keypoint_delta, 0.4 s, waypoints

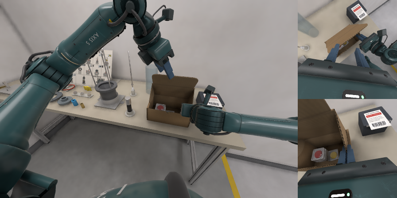R 198 317 349, 18 55 82, 98 0 -22, 3. L 60 136 343, 46 83 31, 46 7 -88, 49. Base. Head 13 37. Camera 427, 0 60 80, 100 0 0

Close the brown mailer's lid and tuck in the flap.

R500500500495500501504500499 L528486550489508432519508488 B501500500 E499500
